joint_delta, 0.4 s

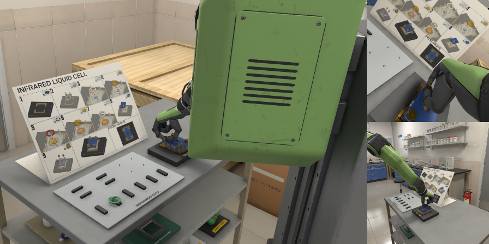R joints -51 69 62 14 87, 199 -660 46, -1 1 -100, 92 -39 -1, 3, tips 17 34 107, 19 58 109, 7 45 69, -10 41 62. Torso joints 869. Base. Camera 135 488 658, 1 -91 -42, -100 -4 7

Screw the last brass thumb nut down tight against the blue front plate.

R499501501499501505t497498500i503504499m500500500r500500500 B500500500
